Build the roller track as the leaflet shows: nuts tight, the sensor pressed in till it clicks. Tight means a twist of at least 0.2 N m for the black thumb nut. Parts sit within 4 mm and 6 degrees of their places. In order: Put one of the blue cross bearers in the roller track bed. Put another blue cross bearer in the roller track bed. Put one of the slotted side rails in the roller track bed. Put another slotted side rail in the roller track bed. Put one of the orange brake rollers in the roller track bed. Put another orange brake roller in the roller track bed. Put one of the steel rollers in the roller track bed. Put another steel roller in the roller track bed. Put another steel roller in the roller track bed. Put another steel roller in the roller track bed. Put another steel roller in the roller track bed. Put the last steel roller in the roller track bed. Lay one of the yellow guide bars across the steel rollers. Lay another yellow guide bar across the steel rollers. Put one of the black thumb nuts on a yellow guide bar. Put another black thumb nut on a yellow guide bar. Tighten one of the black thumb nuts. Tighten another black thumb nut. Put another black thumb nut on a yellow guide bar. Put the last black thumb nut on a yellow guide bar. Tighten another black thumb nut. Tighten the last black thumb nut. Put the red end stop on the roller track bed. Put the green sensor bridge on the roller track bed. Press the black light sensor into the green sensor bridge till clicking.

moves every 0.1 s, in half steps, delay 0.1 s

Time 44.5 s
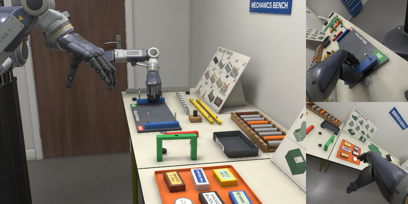C517 R459557472500600500599500489096t515488623i521606624m504606625r487607622l472604602e378557459 L494625676499600498498502600020t516474624i521437625m504439625r487441621l473442610e422574698

L500506500
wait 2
L498500501t500483495i499509497m500505498r500503499
Lt500494499i500503499m500502499r500501500
Lt500501500i500499500m500499500r500499500l500499500
Lt500502500i500498500m500498500r500498500l500497500
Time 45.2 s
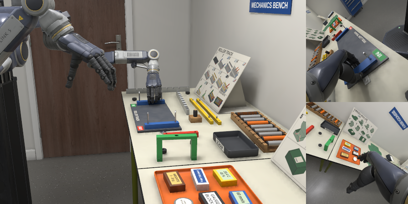C517 R459557472500600500599500489096t515488623i521606624m504606625r487607622l472604602e378557459 L494626676499600499498501600022t516475625i521437625m504439625r487441622l473442610e422574698

Lt500503500i500497500m500497500r500496500l500496500
Lt500504500i500496500m500496500r500495500l500495500
Lt500505500i500493500m500491500r500490500l500489500
L497498500t499502500r500490500
Ll500491500
